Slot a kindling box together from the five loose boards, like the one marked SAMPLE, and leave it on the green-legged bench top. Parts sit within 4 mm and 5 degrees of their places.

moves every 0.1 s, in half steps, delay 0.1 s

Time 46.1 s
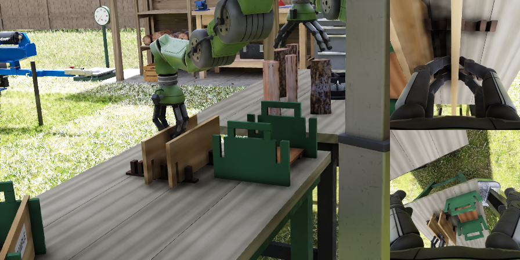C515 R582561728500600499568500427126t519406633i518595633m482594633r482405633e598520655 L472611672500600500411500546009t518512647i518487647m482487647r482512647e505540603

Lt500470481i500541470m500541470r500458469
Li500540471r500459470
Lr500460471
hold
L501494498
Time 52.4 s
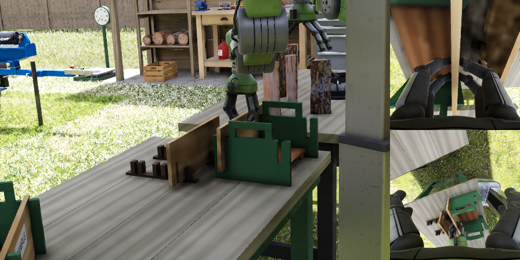C515 R582561728500600499568500427126t519406633i518595633m482594633r482405633e598520655 L526607674496600501412496548005t518510645i518489646m482489646r482510646e530544595

L496524499498500493500
L497522500498500496500
L498516499
L500512497
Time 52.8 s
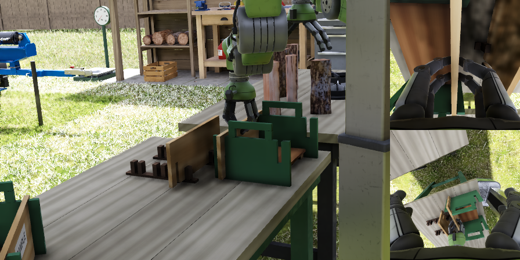C515 R582561728500600499568500427126t519406633i518595633m482594633r482405633e598520655 L525613674500600499412500548005t518510645i518489646m482489646r482510646e529545597

L500506497
hold
hold
hold
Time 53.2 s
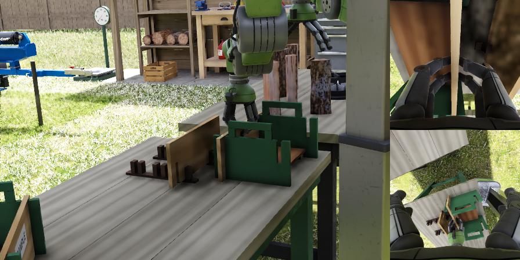C515 R582561727500600500568500427126t519406633i518595633m482594633r482405633e598520655 L525614674500600500412500548005t518510645i518489646m482489646r482510646e529545597

L498498499500500500500
hold
hold
L500498497
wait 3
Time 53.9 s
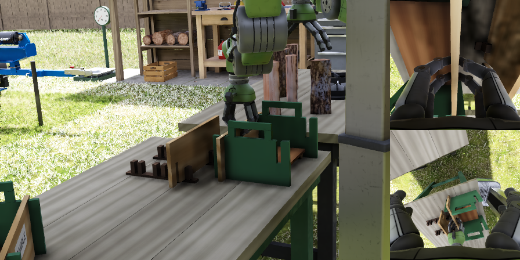C515 R582561728500600499568500427126t519406633i518595633m482594633r482405633e598520655 L525614674500600499412500548005t518510645i518489646m482489646r482510646e529545597

hold
L500496497
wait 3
R521498499500494500500 Lt500477487i500534479m500534479r500466478
R546496501500486500500 L500498497t500491496i500514494m500514494r500486494
R574496504500478500500 Lt500501500i500500501m500500501r500500501
R590496507501472498500 Lt500501500i500499500m500499500r500501500
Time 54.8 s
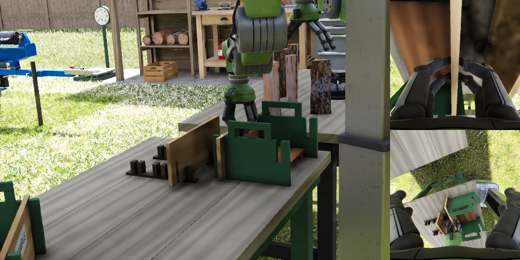C515 R587561728500600499571500430126t519406633i518595633m482594633r482405633e599519655 L525614674500600499412500548006t518510646i518488646m482489646r482510646e529545597

R589496506501472498500e532496505 Lt500501500i500499500m500499500r500501500
R574496504500478500500e526500509 L500498497t500501499i500499499m500499499r500501499
R551498504500484500500 L498484496t500505499i500496499m500495499r500505499
R533498501501490498500 L492466494t500513500i500489499m500488499r500513499
